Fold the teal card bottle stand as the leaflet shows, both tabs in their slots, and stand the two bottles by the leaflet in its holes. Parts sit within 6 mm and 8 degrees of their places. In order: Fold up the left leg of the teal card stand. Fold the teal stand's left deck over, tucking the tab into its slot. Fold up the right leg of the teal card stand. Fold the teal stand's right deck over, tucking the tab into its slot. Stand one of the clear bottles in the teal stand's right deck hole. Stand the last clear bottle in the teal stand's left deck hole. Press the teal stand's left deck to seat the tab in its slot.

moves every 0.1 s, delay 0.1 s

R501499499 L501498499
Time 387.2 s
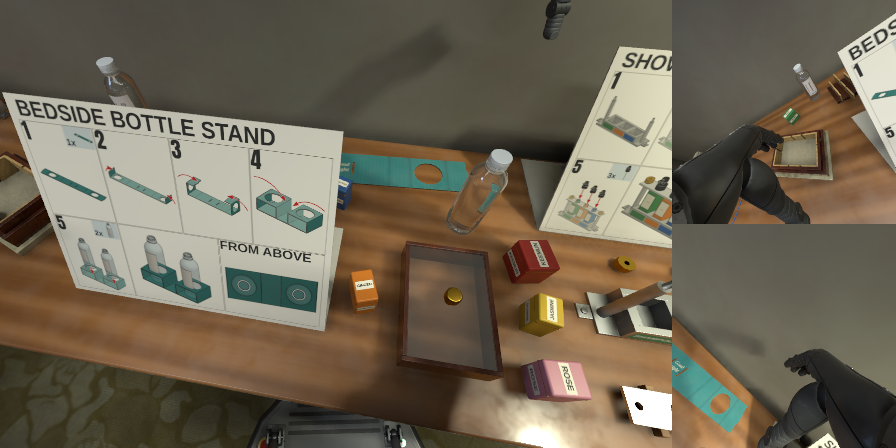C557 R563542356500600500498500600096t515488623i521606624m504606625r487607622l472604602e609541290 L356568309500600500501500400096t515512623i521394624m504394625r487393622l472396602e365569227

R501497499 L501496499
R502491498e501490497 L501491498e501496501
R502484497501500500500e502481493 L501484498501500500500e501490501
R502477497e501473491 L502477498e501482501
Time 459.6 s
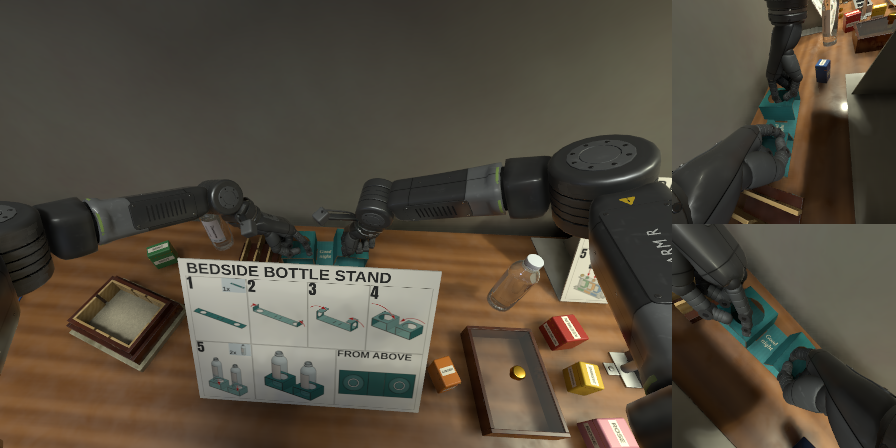C550 R512654346500591460484540590000t533578595i528609621m505540564r490538559l478538554e578562312 L469654349502596471416486447000t533422595i529390621m505460564r490462559l478463555e401573299

R500500500i501499501
R499502500i501499501 Li495504501
R497504500
R497505499i501501500
R499505499
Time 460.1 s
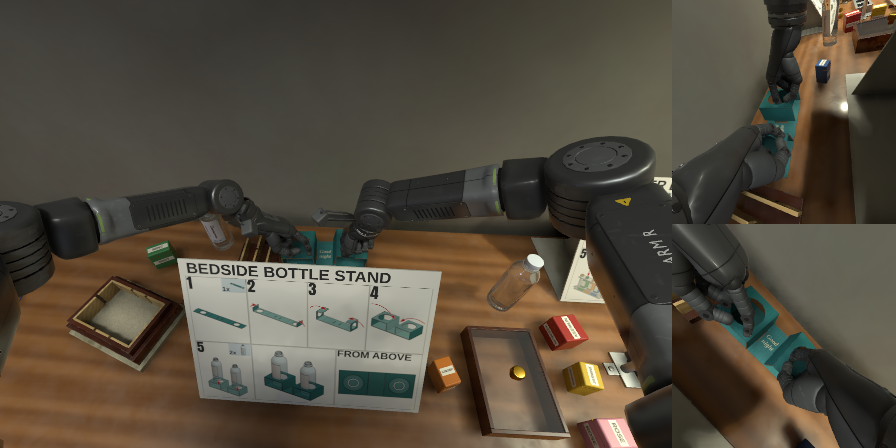C550 R511656346500591460484540590000t533578595i529609622m505540564r490538559l478538554e577563312 L469654349502596471416486447000t533422595i529390620m505460564r490462559l478463555e401573299

R500505499
R500506500 Li495503502
R500507500
R500506500 Li495504502
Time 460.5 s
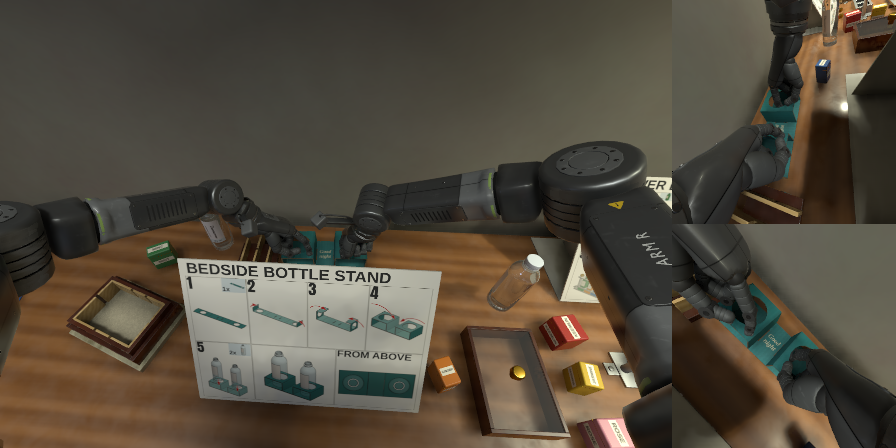C550 R510658346499591460484540590000t533578594i529610621m505540564r490538559l478538554e576564313 L469654349502596471416486447000t533422595i529390621m505460564r490462559l478463555e401573299

Rt499499500e497500501 Li495503502
R501504500499500500500 Li495503502
R501503500t499499502
Ri500500499
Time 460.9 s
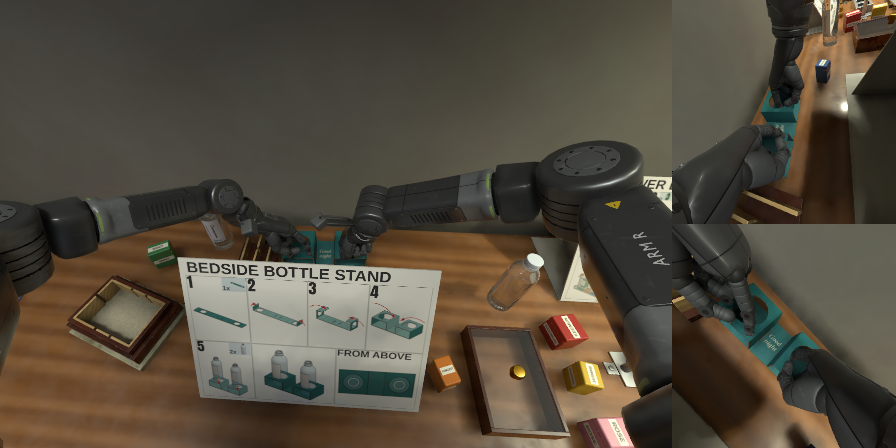C550 R510658347499592460484539591000t533578593i529610622m505540564r490538559l478538554e576564313 L469654349502596471416486447000t533422595i528390622m505460564r490462559l478463555e401573299

hold
R503500501 Li496503501
R505496505t500500503i500501500
R507491507
R507485507 L499505499i496501500
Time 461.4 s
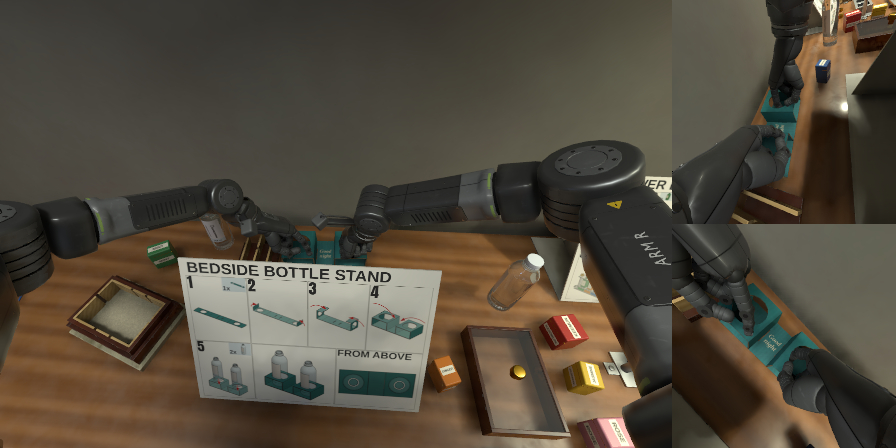C550 R511658347499592460484539590000t532578594i529610621m505540564r490538559l478538554e576564313 L469654349502596471416486447000t533422595i529390622m505460564r490462559l478463555e401573299

R506480504t500500499 L499503498i495501500
R506477502500499501500 L500499499i495502500
R506475500500497501500 L500492499
R507472501500494502500e515484496 L500483500i496503501
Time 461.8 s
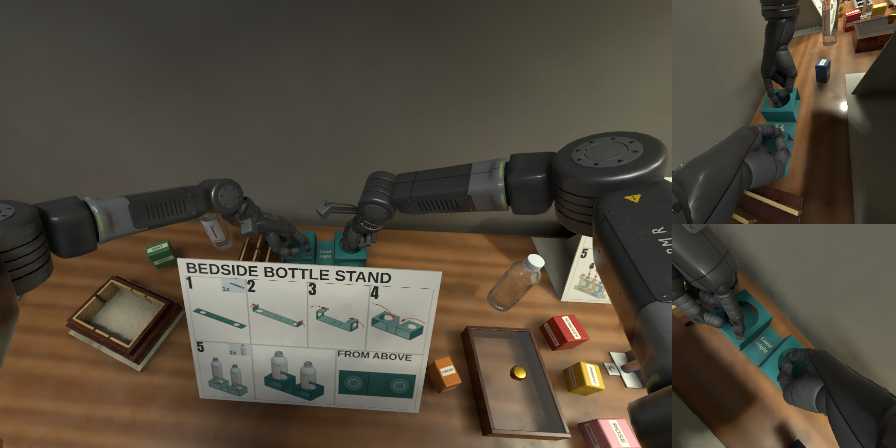C550 R513651349499591459484540590000t532578595i529610621m505540564r490538559l478538554e579560312 L469654348502595470417485447000t533422595i528389621m505460564r490462559l478463555e401572299

R507473500500494503500e514484496 L497471499i500501501
R505475500500496502500 L490462499i504499500
R503482498500498501500 L487465499
L491480499i503499499
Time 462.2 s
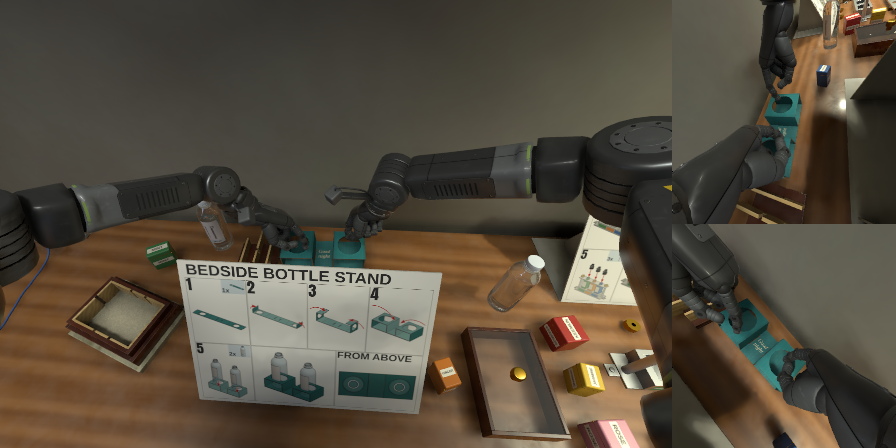C550 R515642349499591459477539589000t532578594i529610621m505540564r490538559l478538554e584555310 L468645348499595469417482447000t533422595i526391622m505460564r490462559l478463555e399567298

hold
R500499500
hold
hold
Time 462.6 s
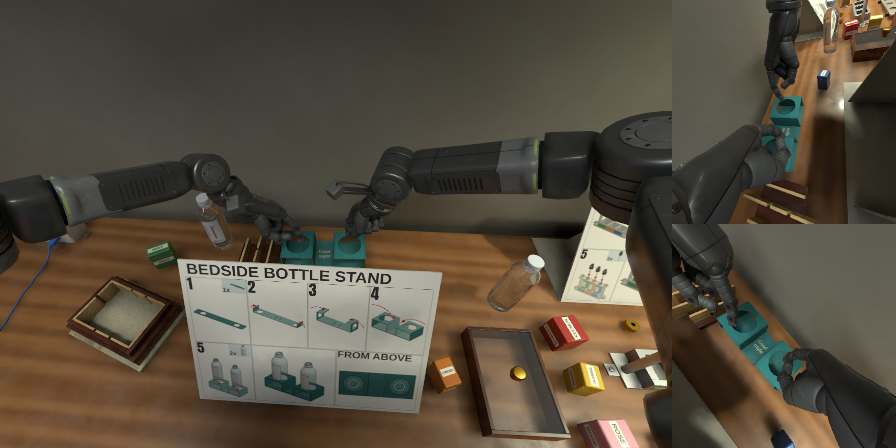C550 R516640349499591459476539589000t532578594i529610621m505540564r490538559l478538554e585554310 L465640348499595469417482447000t533422595i529391621m505460564r490462559l478463555e397564297

hold
R500499498 L501499498
L502499498
hold
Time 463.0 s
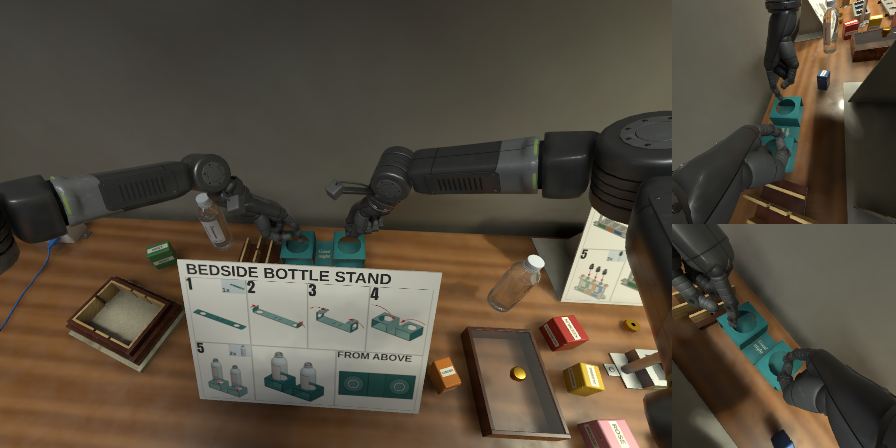C550 R516640349499591459476539589000t532578594i529610621m505540564r490538559l478538554e585554310 L465640348499595469417482447000t533422595i529391621m505460564r490462559l478463555e397564297

R500499499
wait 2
Rt500498503i500499501m500500501
Rt499485515i498498501m500498512
Rt494456530i497497502m500511541r500500502l500500501
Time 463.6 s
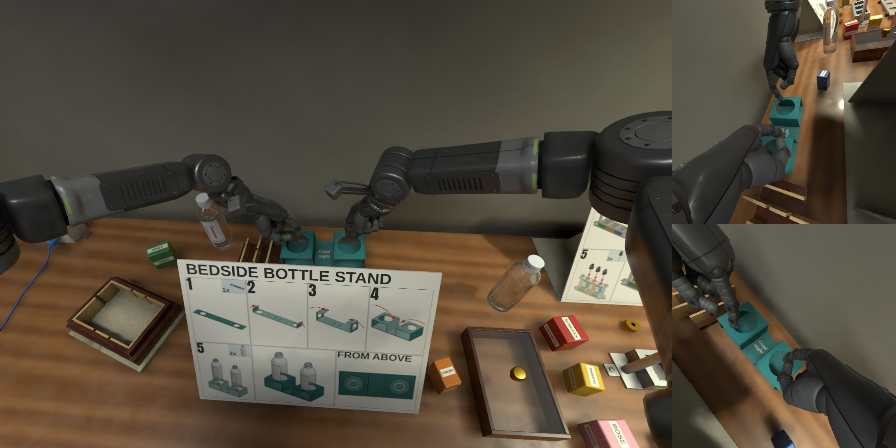C550 R515640349499591459476539589000t532578595i529610621m505540564r490538559l478538554e585554310 L466640348499595469417482447000t533422595i529391621m505460564r490462559l478463555e397564297

Rt489430527i496497502m500542556r500501505l501500502
Rt487433514i497497502m501565545l501501504
Rt488451499m501555519
Rt492475496
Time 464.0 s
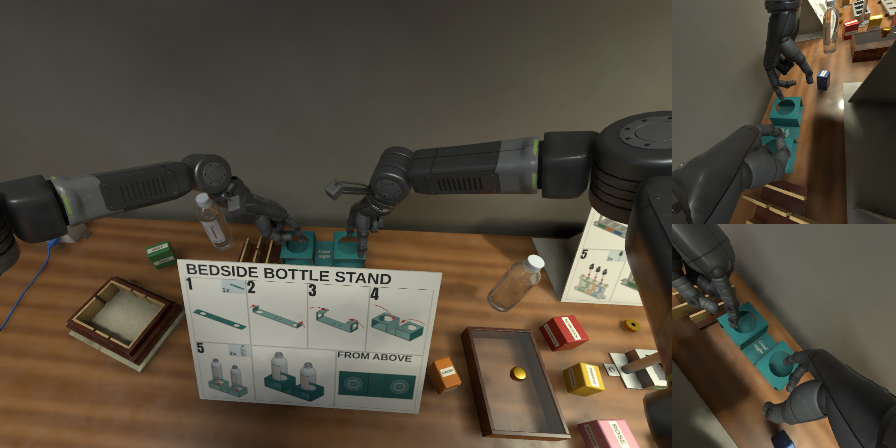C550 R515640349499591459476539589064t523513627i525607624m506576623r490538563l479538557e585554310 L466640348499595469417482447000t533422595i529391621m505460564r490462559l478463555e397564297

Rm500510499r500501501
Rr500501501l500501501
Rr500501501
Rr500501501 Lt500505506i499500501m500501503
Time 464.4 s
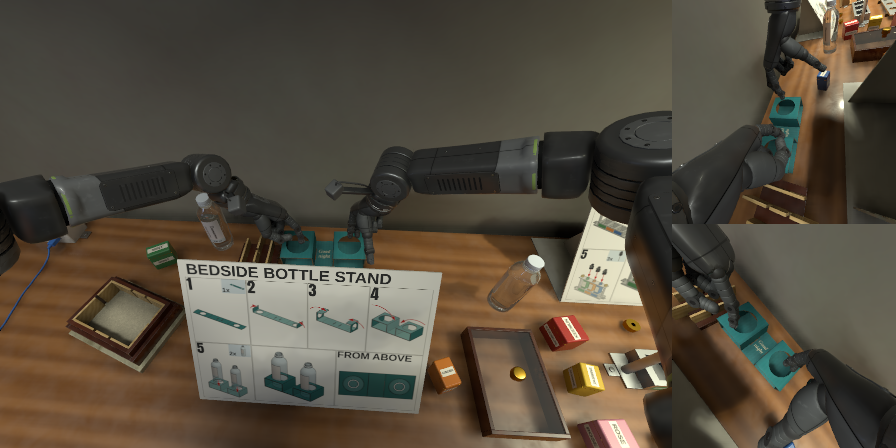C550 R515640349499591459476539589096t515488623i524606624m506606625r490540565l479539559e585554310 L466640348499595469417482447000t533422595i529391621m505460564r490462559l478463555e397564297

Lt498524522i498501502m500503519r500500501
Rr500500501 Lt490561532i496503503m500478551r500500502l501499501
Lt485573523i496504502m500446555r500499505l501500502
Lt486561507m501435537l501499504
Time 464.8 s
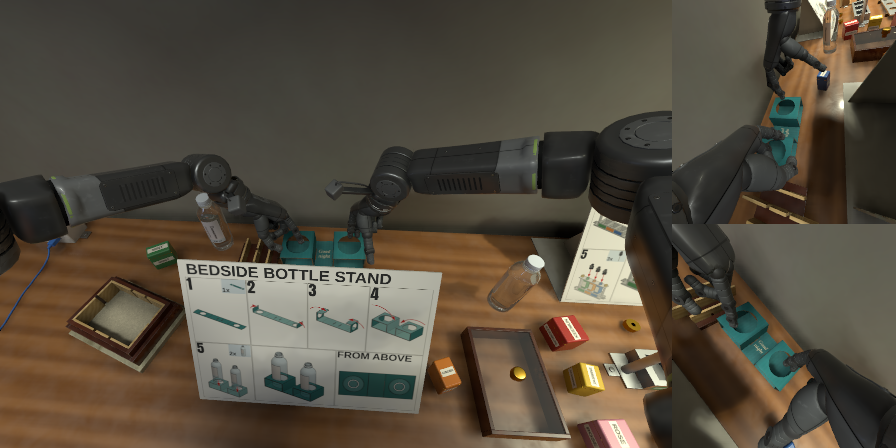C550 R515640349499591459476539589096t515488623i524606624m506606625r490540566l478539559e585554310 L466640348499595469417482447023t528461624i526392623m505454603r490462560l478462555e397564297

Lt491537496
Lt496518496m501479500
Lr500499501
Lr500499501l500499501
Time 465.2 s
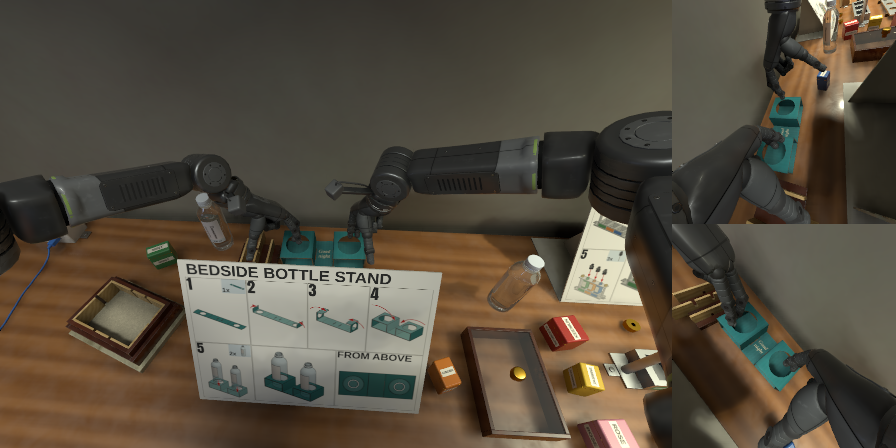C550 R515640349499591459476539589096t515488623i524606624m506606625r490540566l478539559e585554310 L466640348499595469417482447096t516511623i524394624m506395626r490461564l479462559e397564297

R503498498500499500500t500502501i500494501m500497500 L499498499t499496501i500506501m500502499r500499502
R519492494503496501500t500504501i500492501m500495500 L491493493502503500500i500510501m500505500
R539485489506493502500t500504501i500493501m500495500 L480485487504507499500i500508501m500505500
R554480485507491502500t500506501i500496500m500495500e554484471 L473479485506509498500t500494500m500506500
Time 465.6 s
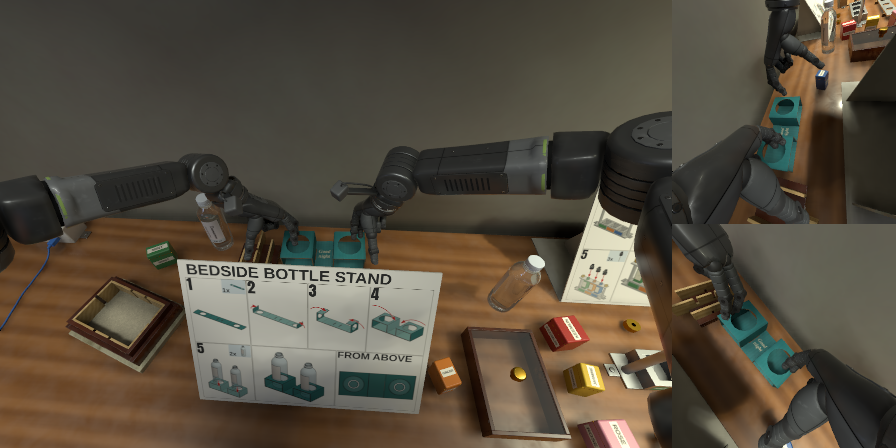C550 R519638347500592461473537589094t515491624i524599625m506602625r490540566l479539559e587553309 L464639347499595470416483449093t515508624i524402625m506397625r490460566l478461560e396564296

R556478482507491502500t500506500m500495500 L472477488506509498500t500495500m500505500e476491480
R555478483507491502500t500507501i500497500r500500499 L473477493505508499500t500497500i500502500m500501500e481490483
R555478485507491502500t500500499i500501500r500501500 L472477498505508499500t500499500i500500501m500502500e485491486
R555478486507491501500t500499500i500501500 L472478502505509499500i500499500
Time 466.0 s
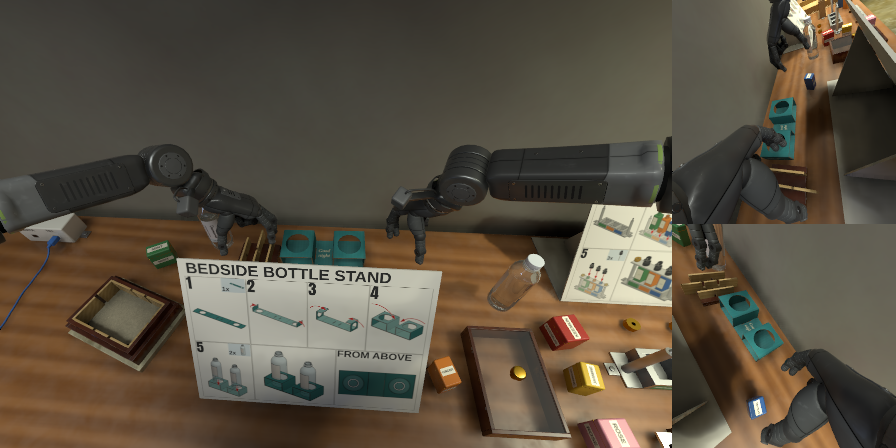C550 R541630342501596471461527588083t515498625i524595625m506597625r490540566l479539559e608547297 L453630344498598478410489458085t515503624i524405625m506402625r490460566l478461560e386560289

R555477485507491501500r500500501 L471478506505509499500i500499500
R555478484507491502500 L472477509505508498500
R555478484507491502500 L472477512505508498500
R554479484507490502500 L472479515506509499500
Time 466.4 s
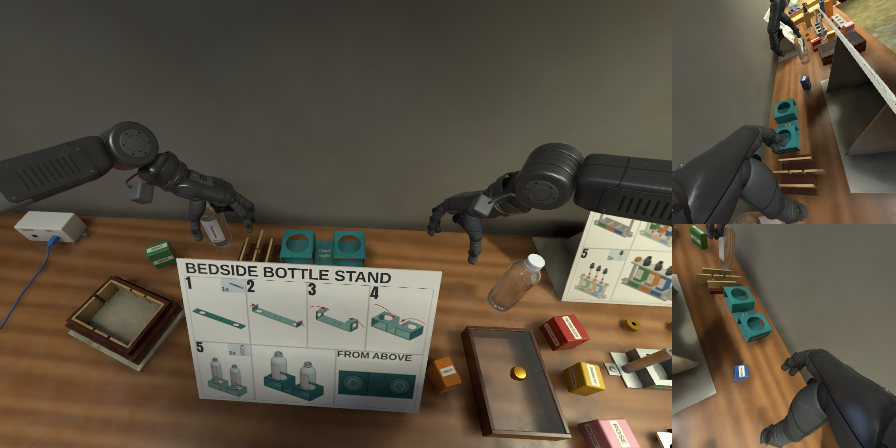C550 R562622337502598481451518585085t515497625i524596625m506597625r490540566l479539559e625546276 L442622347498599485406493467084t515503624i524404626m506404625r490460566l478461560e381558284

R555480485507490502500 L471480520506510499500
R556483484508488502500 L471483525507511499500
R556486484510488502500 L472485531507511498500e513498515
R551493485509489501500 L475493539506510498500e524500525
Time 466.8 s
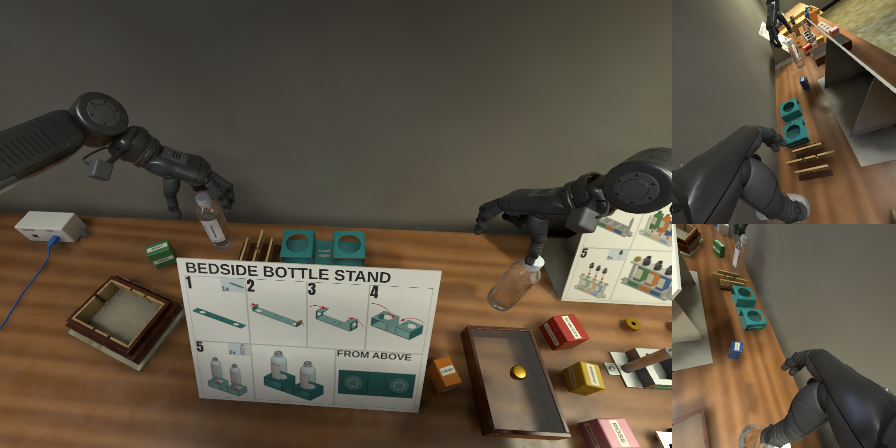C550 R583615332501600492439507579085t515497625i524596625m506597625r490540567l479539559e635550254 L431615356499600494402497480084t515503624i524404626m506404625r490460566l478461560e382558285

R544499488507492501500 L478499545505507499500
R527502493503495500500 L487503533503504500500
R512502497 L493502516
R501500499500499500500
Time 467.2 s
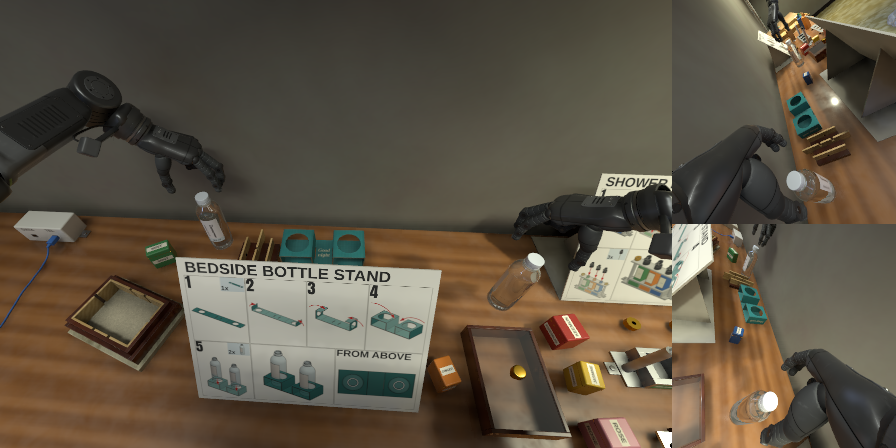C550 R597614328500600500432500573085t515497625i524596625m506597625r490540567l479539559e637554239 L424614370500600500401500489084t515503624i524404626m506404625r490460566l478461560e392558295

hold
hold
hold
hold
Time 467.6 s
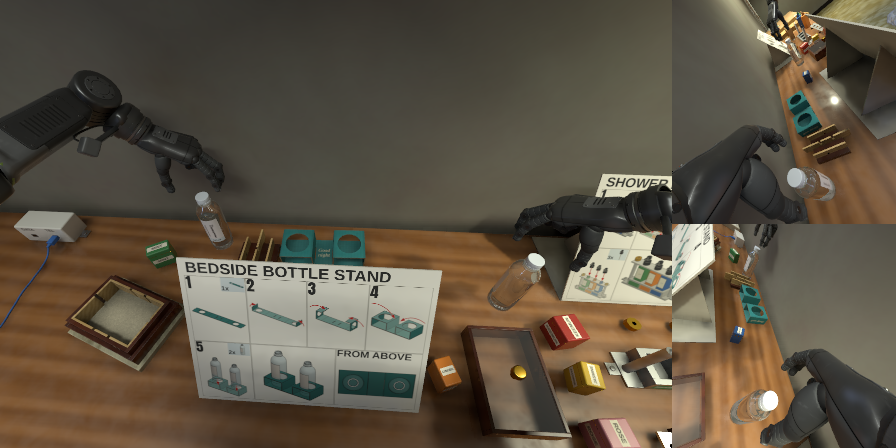C550 R597614328500600500431500573085t515497625i524596625m506597625r490540567l479539559e638554239 L424614370500600500401500488084t515503624i524404626m506404625r490460566l478461560e393558296

hold
R499499500 L500499500
R499499500 L499499500
hold
